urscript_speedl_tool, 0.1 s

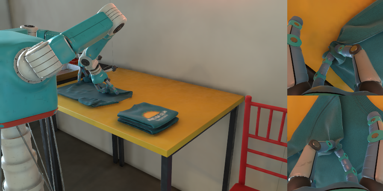R -196 491 1383, 30 88 38, -56 48 -67, 1, tips 0 -8 122, 76 0 122, 0 6 120, -75 0 122. L -328 493 1615, 12 98 14, 78 -1 -63, 1, tips 0 8 122, 75 0 122, 0 -6 121, -76 0 122. Base. Camera 534, 0 36 93, 100 1 0

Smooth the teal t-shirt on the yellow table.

speedl(in_tool([0.001, 0.008, 0.012, -0.08, 0.01, 0.00]), a=5) # right
rq_move(255) # right
set_thumb([0.000, 0.000, 0.000]) # right
set_index([0.000, 0.000, 0.000]) # right
set_middle([0.000, 0.000, 0.000]) # right
set_ring([0.000, 0.000, 0.000]) # right
speedl(in_tool([-0.020, -0.021, 0.005, 0.01, -0.06, 0.00]), a=5) # left
rq_move(255) # left
set_thumb([0.000, 0.000, 0.000]) # left
set_index([0.000, 0.000, 0.000]) # left
set_middle([0.000, 0.000, 0.000]) # left
set_ring([0.000, 0.000, 0.000]) # left
set_base([0.000, 0.000, 0.00])
